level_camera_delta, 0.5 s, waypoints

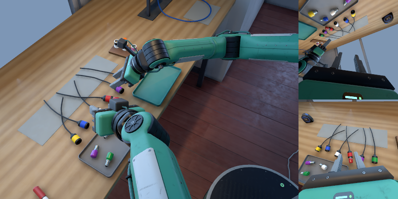R -127 647 580, -70 71 10, 14 0 99, 39. L -123 501 351, -55 51 66, -83 -37 -41, 40. Camera 1578, 0 80 61, 100 0 0

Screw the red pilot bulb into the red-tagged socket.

R501499500500500501500 L500500500
